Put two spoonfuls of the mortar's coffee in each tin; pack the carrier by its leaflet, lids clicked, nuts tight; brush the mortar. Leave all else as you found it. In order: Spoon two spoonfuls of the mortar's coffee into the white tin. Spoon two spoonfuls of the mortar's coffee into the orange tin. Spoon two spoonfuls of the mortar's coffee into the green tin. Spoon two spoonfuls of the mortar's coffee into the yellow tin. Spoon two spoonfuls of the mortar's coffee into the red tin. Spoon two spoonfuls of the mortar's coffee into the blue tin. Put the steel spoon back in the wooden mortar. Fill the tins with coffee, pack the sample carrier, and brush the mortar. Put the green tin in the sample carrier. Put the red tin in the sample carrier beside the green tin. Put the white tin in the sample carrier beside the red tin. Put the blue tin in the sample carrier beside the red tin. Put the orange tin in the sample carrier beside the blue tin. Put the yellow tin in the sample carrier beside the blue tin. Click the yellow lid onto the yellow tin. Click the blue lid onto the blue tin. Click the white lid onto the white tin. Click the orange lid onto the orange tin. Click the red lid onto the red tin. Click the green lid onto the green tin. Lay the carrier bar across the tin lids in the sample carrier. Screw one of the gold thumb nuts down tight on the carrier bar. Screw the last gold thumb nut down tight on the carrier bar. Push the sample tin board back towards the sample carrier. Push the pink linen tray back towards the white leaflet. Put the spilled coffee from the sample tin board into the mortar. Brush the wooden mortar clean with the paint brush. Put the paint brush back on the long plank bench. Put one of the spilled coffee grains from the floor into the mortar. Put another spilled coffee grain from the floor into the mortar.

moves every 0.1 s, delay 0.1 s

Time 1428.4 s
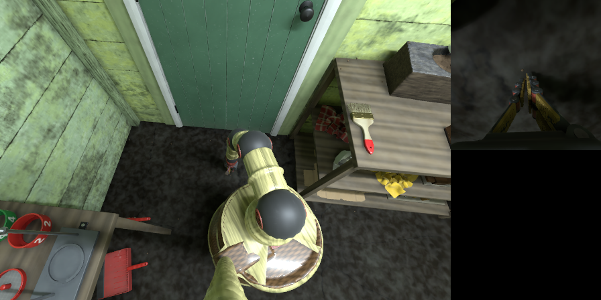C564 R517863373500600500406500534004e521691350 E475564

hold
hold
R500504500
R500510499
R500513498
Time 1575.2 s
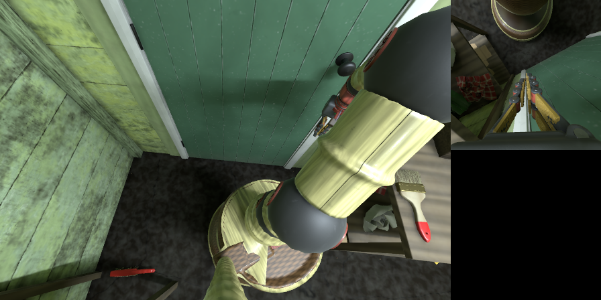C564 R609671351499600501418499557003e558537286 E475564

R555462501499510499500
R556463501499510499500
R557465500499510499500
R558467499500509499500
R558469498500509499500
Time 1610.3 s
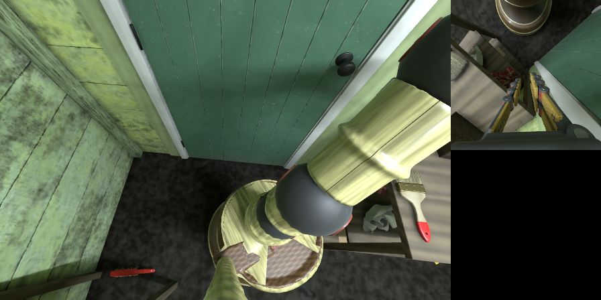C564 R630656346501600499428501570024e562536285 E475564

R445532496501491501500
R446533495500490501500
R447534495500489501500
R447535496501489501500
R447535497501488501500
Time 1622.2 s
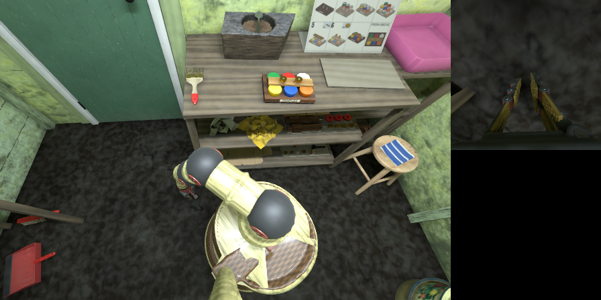C562 R443853338501600500439500421024e471685317 E465562

hold
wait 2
R506499504500502500500
R514499510500505500500
R527499519500509501500
R537500526500513501500
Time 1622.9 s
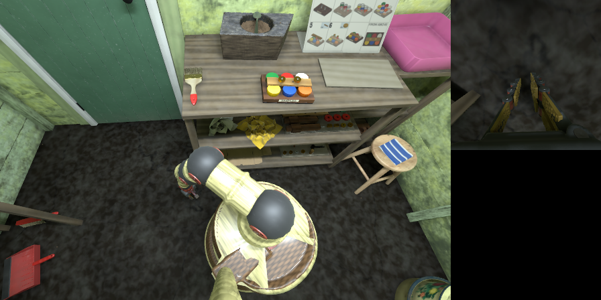C562 R449853343500600500434500425024e474684321 E465562

R546501530500516500500
R549502533500517500500
R550503533500517500500
R551505532500517499500e537509521
R552508531501517499500
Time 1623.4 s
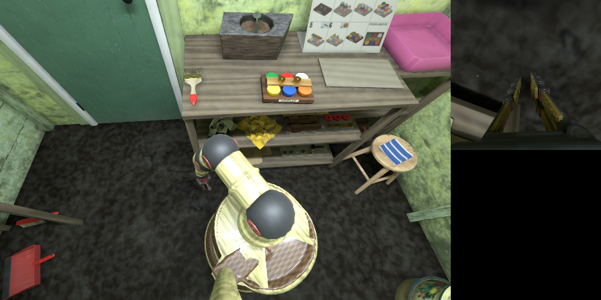C562 R475855360499600499414499449024e491686335 E465562

R551509530501517499500
R548509528501517499500
R544508525501515499500
R533506519501511499500
R520503512501507499500
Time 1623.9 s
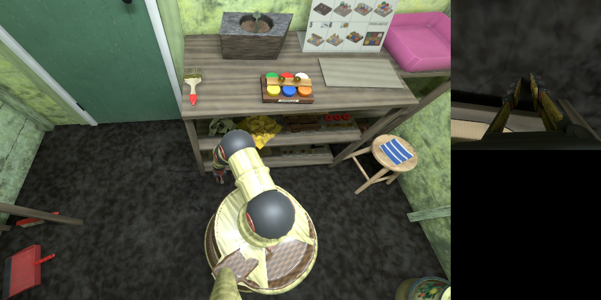C562 R498860373499600499403499475024e509692343 E465562

R509501505
hold
R500498500
R500498500500500500500
hold
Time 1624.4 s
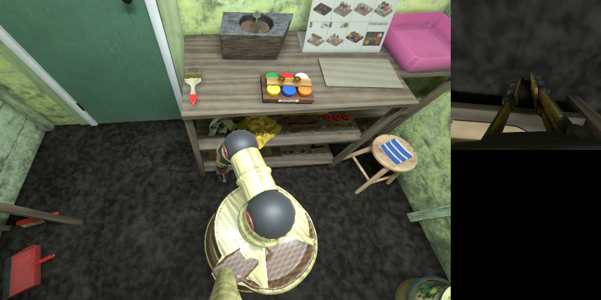C562 R500861374500600500403500478024e510692343 E465562

hold
R500505499
R501512500
R501515499
R500514500
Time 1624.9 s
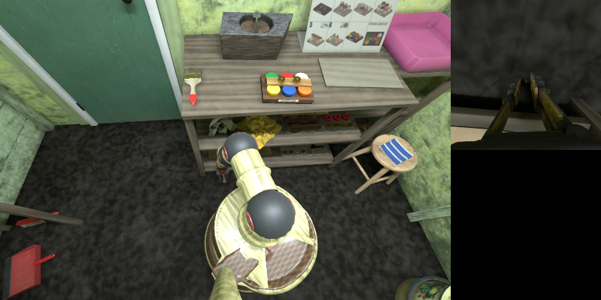C562 R501866374500600499402500478024e511698342 E465562

R500510500
R500506500
R500502500
hold
hold
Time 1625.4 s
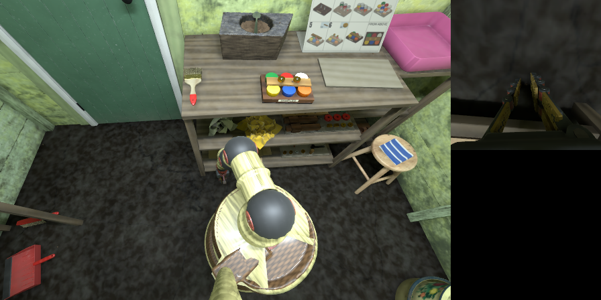C562 R501869375500600500403500478024e511701341 E465562

R500502500500500500490
R500502500500500500490
R500502500500500501490
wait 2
R499501500500500500488
R499501499
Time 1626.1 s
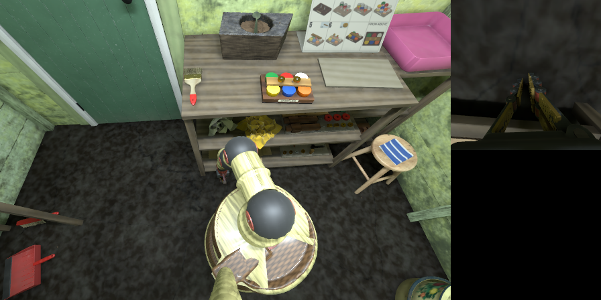C562 R501869375500600500402500478014e511701341 E465562

hold
hold
hold
hold
hold
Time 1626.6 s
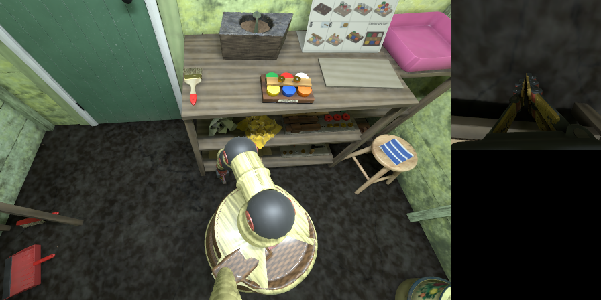C562 R501869375500600500402500478003e511702341 E465562

R500496499
R500490499
R507482498502501501500
R519476495504504501500
R532479495504506501500
R541488500503506500500
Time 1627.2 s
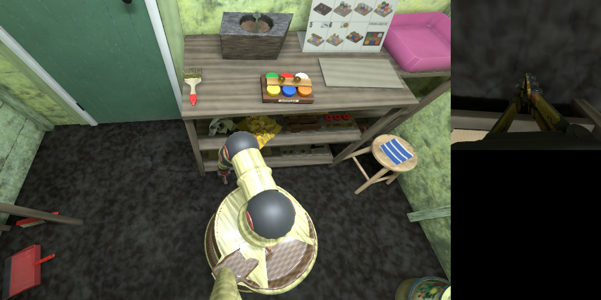C562 R506862373499600504402500482003e515691344 E465562

R546496503502505500500
R548499505501505500500
R549501505501505500500e536506494
R550501505501505500500e536507493
R550501504501505499500e534506496
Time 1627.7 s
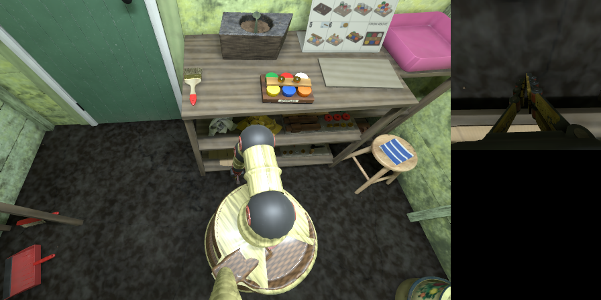C562 R528861375498600507400499490003e530691343 E465562

R550501506502504499500
R543501504501504499500
R531500502501503499500
R518499501501502499500
hold
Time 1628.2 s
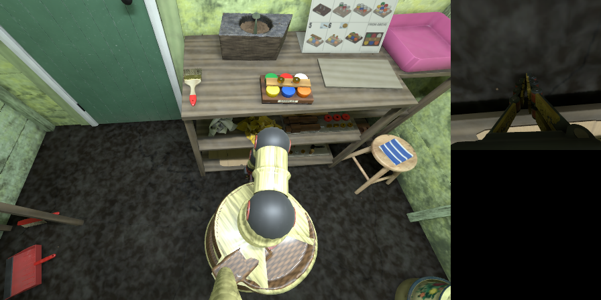C562 R550863377499600508400499498003e545695340 E465562

R502498500
hold
hold
hold
R507499502499500500500
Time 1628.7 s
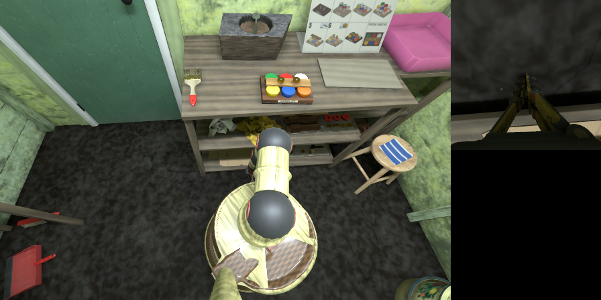C562 R552863377499600509400500499003e546694340 E465562

R514501504
R521502506498500500500
R527503506497500500500
R530503509497500499500
R527504507497500499500
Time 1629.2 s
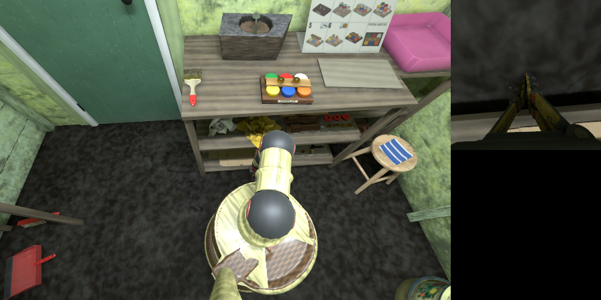C562 R562865380499600505400499499003e554699341 E465562

R518506505
R507509501
R501509499e501511502
R500506500
hold
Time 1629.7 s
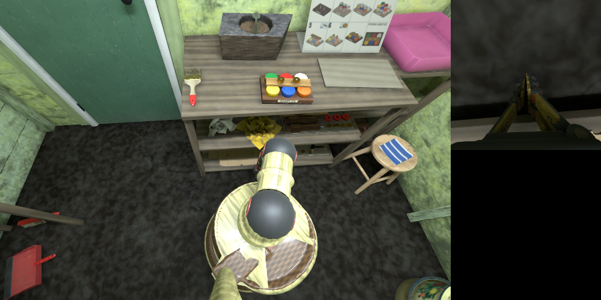C562 R569869382500600502400500499003e556703341 E465562

hold
hold
hold
R500498501500500500525
hold
hold
